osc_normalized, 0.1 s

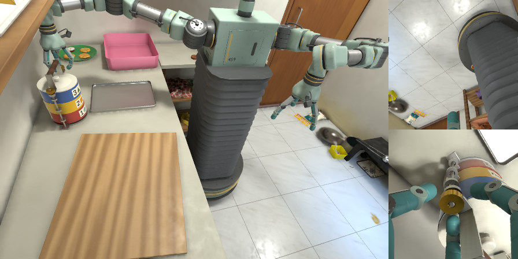R 10 -809 208, 0 0 -100, 89 46 0, 43, tips 0 -30 146, 26 15 146, -26 15 147. L 438 114 237, 0 0 -100, 0 -100 0, 142, tips 0 82 147, 71 -41 147, -71 -41 147. Base. Camera 987 -434 732, -70 20 -69, 18 98 10

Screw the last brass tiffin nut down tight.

[0.000, 0.000, 0.000, 0.000, 0.000, 0.000, 0.53, 0.000, 0.035, 0.000, -0.031, -0.016, 0.000, 0.031, -0.019, 0.000, 0.000, 0.000, 0.000, 0.000, 0.000, 0.000, -1.00, 0.000, 0.000, 0.000, 0.000, 0.000, 0.000, 0.000, 0.000, 0.000, 0.000, 0.000, 0.000]
